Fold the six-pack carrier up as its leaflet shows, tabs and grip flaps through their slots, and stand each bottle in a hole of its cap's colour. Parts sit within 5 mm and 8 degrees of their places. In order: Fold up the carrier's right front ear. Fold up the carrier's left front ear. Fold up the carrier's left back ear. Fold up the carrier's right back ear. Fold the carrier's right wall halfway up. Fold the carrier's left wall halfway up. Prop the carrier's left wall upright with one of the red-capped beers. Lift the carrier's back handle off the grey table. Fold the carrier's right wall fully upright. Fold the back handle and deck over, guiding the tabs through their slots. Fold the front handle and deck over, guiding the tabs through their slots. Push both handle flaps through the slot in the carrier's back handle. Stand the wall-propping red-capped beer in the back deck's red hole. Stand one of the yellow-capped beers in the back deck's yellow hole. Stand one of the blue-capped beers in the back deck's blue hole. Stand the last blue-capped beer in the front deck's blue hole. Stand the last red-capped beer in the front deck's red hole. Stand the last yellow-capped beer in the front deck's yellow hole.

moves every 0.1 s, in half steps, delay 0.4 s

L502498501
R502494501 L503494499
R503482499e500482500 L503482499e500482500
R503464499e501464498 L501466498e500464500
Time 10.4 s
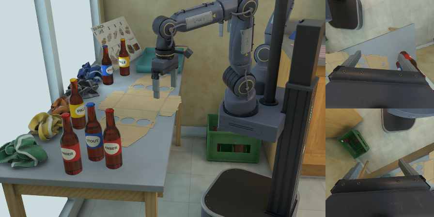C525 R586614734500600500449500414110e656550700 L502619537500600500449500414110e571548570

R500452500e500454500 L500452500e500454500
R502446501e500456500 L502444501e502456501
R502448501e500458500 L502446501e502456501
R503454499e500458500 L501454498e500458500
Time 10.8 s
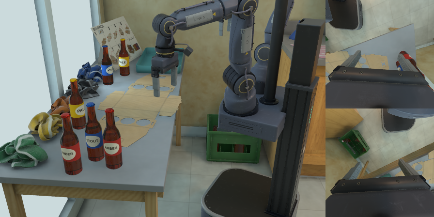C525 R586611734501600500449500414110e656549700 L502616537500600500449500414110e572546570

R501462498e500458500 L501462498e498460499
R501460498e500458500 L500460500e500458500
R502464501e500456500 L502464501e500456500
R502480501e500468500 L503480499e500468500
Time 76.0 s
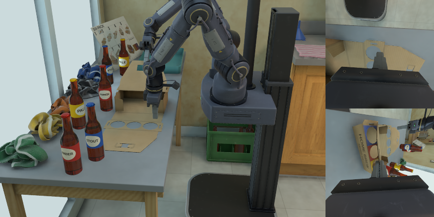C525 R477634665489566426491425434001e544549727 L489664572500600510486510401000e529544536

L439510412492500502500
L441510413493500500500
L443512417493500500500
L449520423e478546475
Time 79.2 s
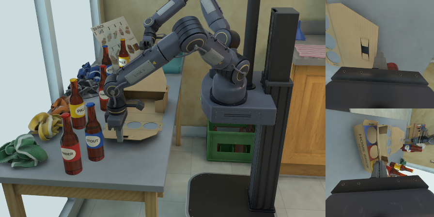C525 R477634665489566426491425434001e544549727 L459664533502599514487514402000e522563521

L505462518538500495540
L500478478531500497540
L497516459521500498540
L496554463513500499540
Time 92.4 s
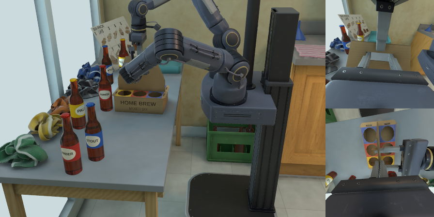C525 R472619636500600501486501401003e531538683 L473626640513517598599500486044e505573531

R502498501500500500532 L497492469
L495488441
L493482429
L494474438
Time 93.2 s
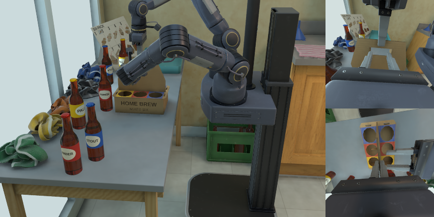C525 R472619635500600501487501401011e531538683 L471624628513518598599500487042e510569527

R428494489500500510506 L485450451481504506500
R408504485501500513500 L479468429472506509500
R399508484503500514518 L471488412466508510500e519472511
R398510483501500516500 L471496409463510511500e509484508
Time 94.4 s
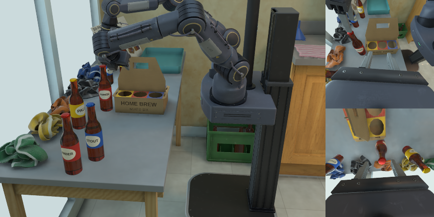C525 R432616628482598503487500401065e513555666 L457611583517564575596505474047e523552531

L469504408463508511504
L468504405462508513500
L471504409462508513504
L469506408462508513500
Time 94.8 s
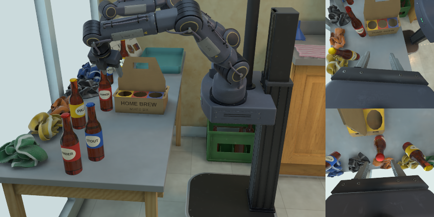C525 R428618628479598503487501401065e510559663 L450611563514583555594506467057e521552533

L471512409463508511500e478520504
L469520411463510511500e480522501
L474524421466508510500
L479524439472506509500
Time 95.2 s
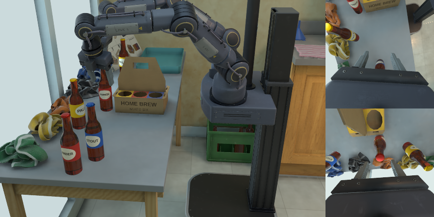C525 R428618628479598503487501401065e510559663 L444612543509595530592504461065e517553536

L489518460481506506500
L495508482491504503500
hold
hold
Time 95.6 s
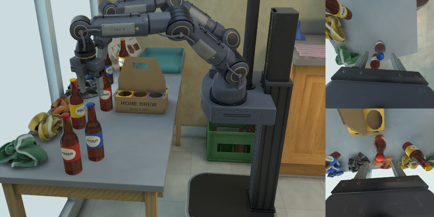C525 R428618628479598503487501401065e510559663 L437616525503600506589501455065e514556536

hold
hold
hold
L505500503
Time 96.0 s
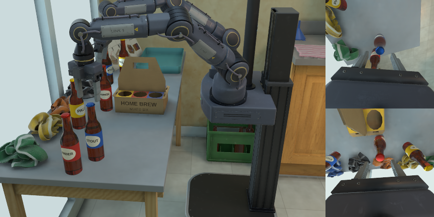C525 R428618628479598503487501401065e510559663 L436618521501600500588499453065e513557536

hold
L503498502
hold
hold
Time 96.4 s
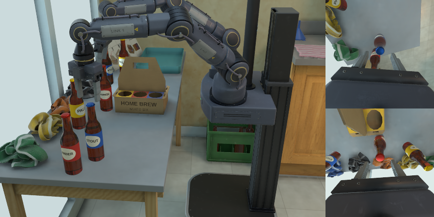C525 R428618628479598503487501401065e510559663 L436618521501600500588500453065e513557536

R502516501
R502534501
R501546503
R502546501
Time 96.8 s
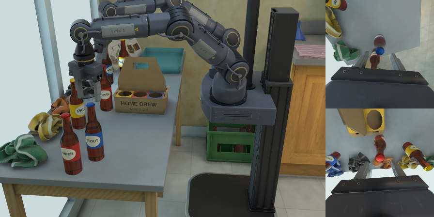C525 R428618628479598503487501401065e510559663 L436618521501600500588500453065e513557536

R502536501
R502526501498500499500
R502514501
hold
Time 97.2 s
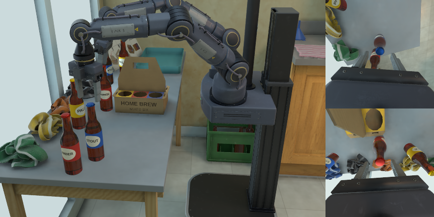C525 R428625628479598503487501401065e509560664 L436618521501600500588500453065e513557536

hold
R503498502500500500460
R503498502500500500460
R503498502500500500460
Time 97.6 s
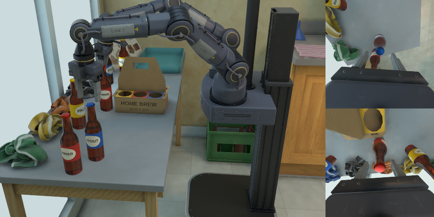C525 R428630627480598503487500401065e508562664 L436618521501600500588500453065e513557536

R503498502499500502460
R503498502499500502460
R503498502500500500469
R502498501
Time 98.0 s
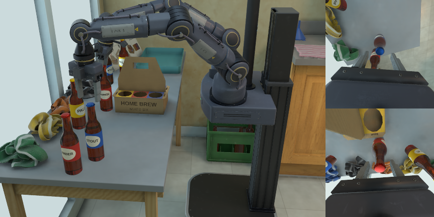C525 R428630627480598503487500401053e508562664 L436618521501600500588500453065e513557536

hold
R502494504
R503476507
R504450512
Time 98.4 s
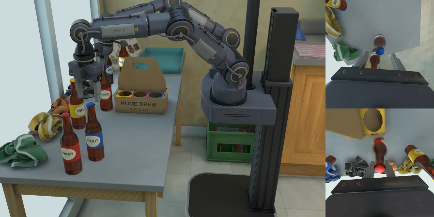C525 R428630627480598503487500401029e508562664 L436618521501600500588500453065e513557536

R506418516e509486508
R506398523
R507398539
R510412556
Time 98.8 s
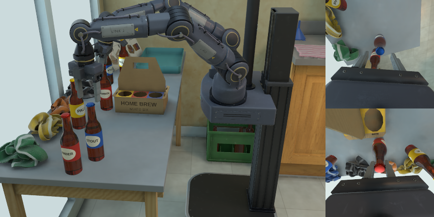C525 R428628628480598503487500401029e508562664 L436618521501600500588499453065e513557536

R521448578
R535478593
R562494582
R586496562
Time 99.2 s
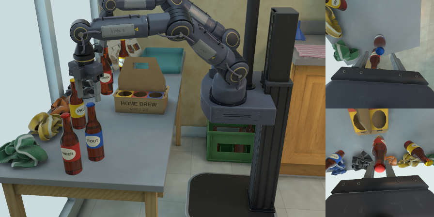C525 R429609634480598503487500401029e511558666 L436618521501600500588500453065e513557536

R602496542
R605494531
R610494520
R608496506
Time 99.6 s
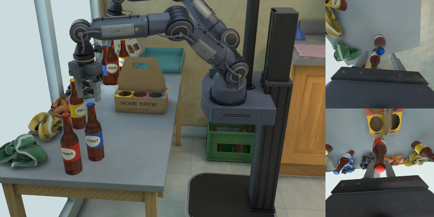C525 R438605651479598503487500401029e520546680 L436618521501600500588499453065e513557536

R593500482
R571502461
R541504451
R520504458
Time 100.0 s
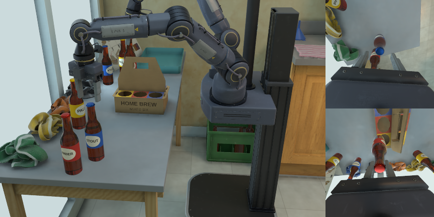C525 R460605656479598503487500401029e538535691 L436618521501600500588499453065e513557536

R507500476
hold
hold
hold
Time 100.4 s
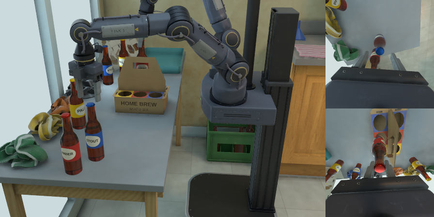C525 R472607648480598503487500401029e547531692 L436618521501600500588500453065e513557536

R502502504
R504510505500502500500
R504520505e489504505
R503528502
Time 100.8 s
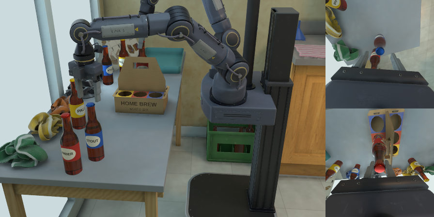C525 R472607646480598503487500401029e546531690 L436618521501600500588500453065e513557536

R503550502
R502568501
R503570502500500500500
R503558502
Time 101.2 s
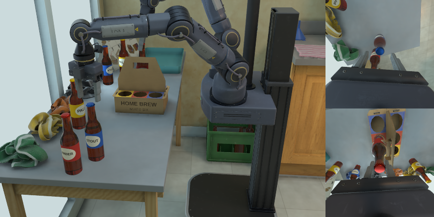C525 R472611647480598503486500401029e545531691 L436618521500600500588500453065e513557536

R504538501
R504526501500500500513
R503512502
R503502502
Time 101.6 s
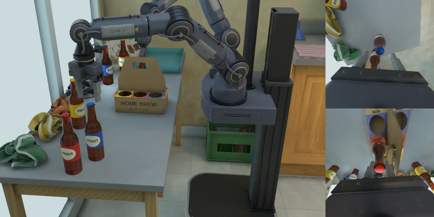C525 R472625647479598503486500401029e541533690 L436618521501600500588500453065e513557536

hold
hold
hold
R502492501
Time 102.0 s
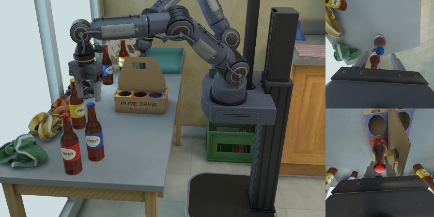C525 R472630646479598503486500401029e538534689 L436618521500600500588500453065e513557536

R502466501
R501436506
R497416518
R489414536
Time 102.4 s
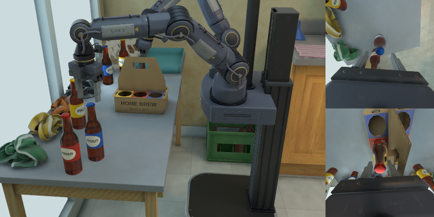C525 R473630647479598503486500401042e538534688 L436618521501600500588500453065e513557536

R480440564501500503500
R472468590501500506500
R467492601501500506500
R464498604501500506506
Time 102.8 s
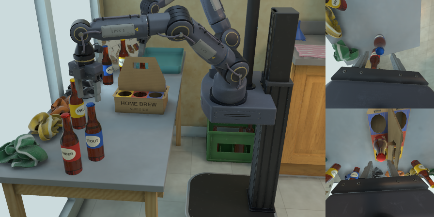C525 R472616649479598503486500401042e543532691 L436618521501600500588500453065e513557536

R466502605501500506500
R466502605501500506509
R467500601501500506500
R465500603501500506504
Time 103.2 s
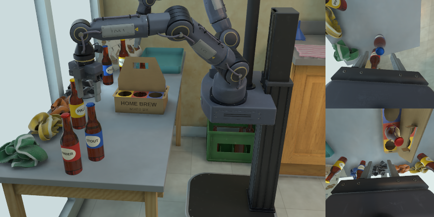C525 R465610667476597503486499401042e548531697 L436618521501600500588500453065e513557536

R466502605
R467502604501500506504
R465502603501500506500
R467500601501500506504
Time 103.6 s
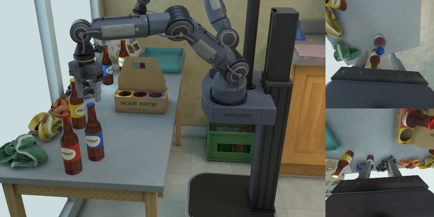C525 R458611688472596503486499401055e548533703 L436618521501600500588500453065e513557536

R465500603501500506500
R467502604503502507500e473534535
R467504601e471538536
R467506601501500506500
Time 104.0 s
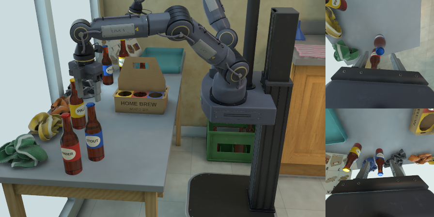C525 R450611710470595504486499401063e545536708 L436618521500600500588500453065e513557536

R467514596501500506500
R471522587501500506503
R477522572501500506500
R484520552
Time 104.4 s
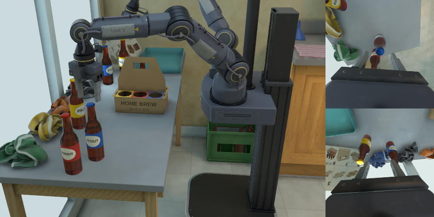C525 R443612732467594505486500401063e540543715 L436618521500600500588500453065e513557536

R493510527
R499502509
hold
hold
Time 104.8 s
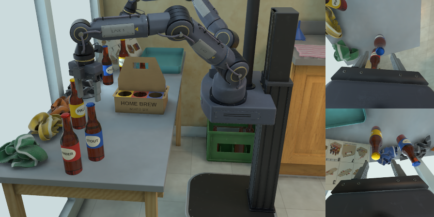C525 R437617749463593504486499401066e533552721 L436618521501600500588500453065e513557536

L502498501
hold
hold
hold
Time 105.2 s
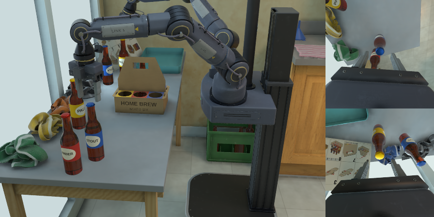C525 R436618751463593505486500401066e532554723 L436618521501600500588500453065e513557536

hold
hold
R501498498
hold
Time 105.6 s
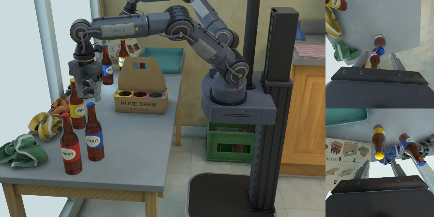C525 R436618751463593505486500401066e532554722 L436618521501600500588499453065e513557536

hold
hold
R503516499
R503534499
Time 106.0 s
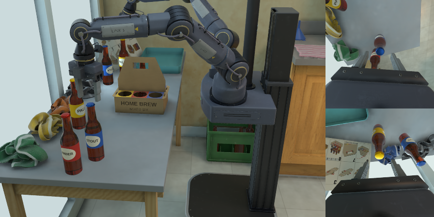C525 R436618751463593505486500401066e532554722 L436618521501600500588500453065e513557536

R503544499
R503544499502500501500
R503536499
R503526499
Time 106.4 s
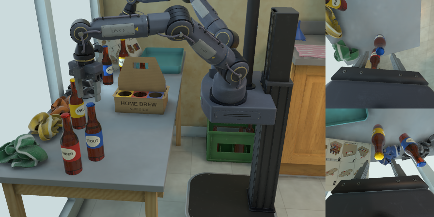C525 R436620751463593505486500401066e532554722 L436618521501600500588500453065e513557536

R502512501
R502504501
hold
R503498499500500500460
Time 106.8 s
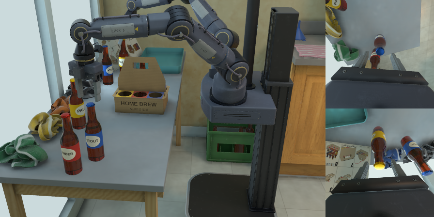C525 R436629751463593506486500401066e531556723 L436618521501600500588500453065e513557536

R503498499500500500460
R503498499500500500460
hold
hold
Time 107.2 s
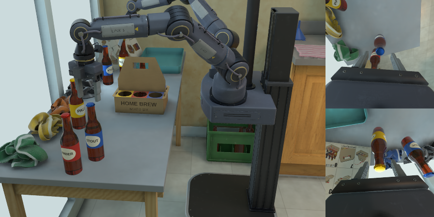C525 R436630751463593505486500401066e531556724 L436618521501600500588500453065e513557536

R503498499500500500460
R503498499500500500464
hold
hold
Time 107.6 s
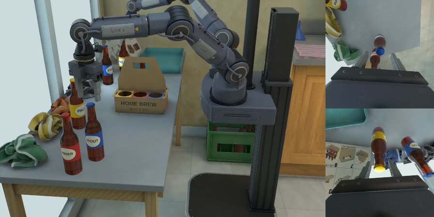C525 R436630751463593505486500401043e531556724 L436618521501600500588500453065e513557536

hold
R501496498
R502478494
R505454486
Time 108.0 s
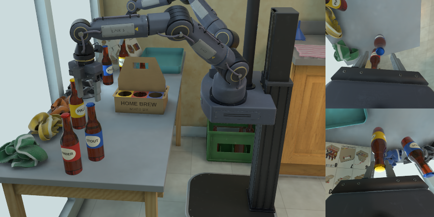C525 R436630751463593505486500401029e531556724 L436618521501600500588499453065e513557536

R505420479
R508400471
R510400458501500503500
R512414440
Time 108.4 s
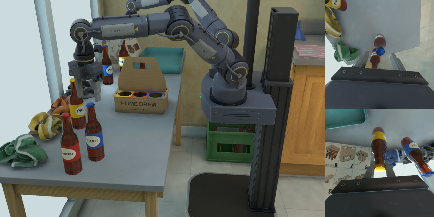C525 R436629750464593505486500401029e531556723 L436618522501600500588499453065e513557536

R517444419
R518468403
R521490396
R521496396
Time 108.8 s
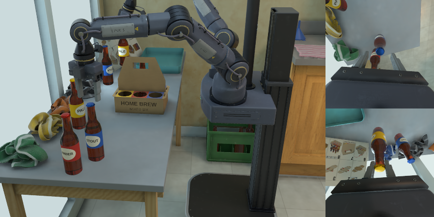C525 R437610743463593506486500401029e534549719 L436618522501600500588499453065e513557536

R522498398
R522498394
R521498396
R521500396
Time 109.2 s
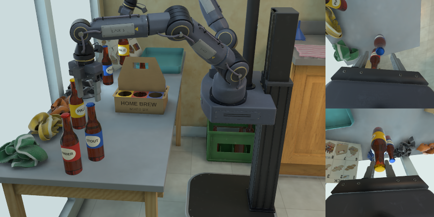C525 R440604723462592506486501401029e540541712 L436618521501600500588499453065e513557536

R521498396
R522498398
R522500398
R521500396e489498473
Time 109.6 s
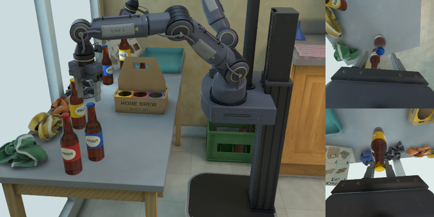C525 R444605700463593506486501401029e543536705 L436618521501600500588499453065e513557536

R521498396
R521498396
R520498404497500501500
R517498419
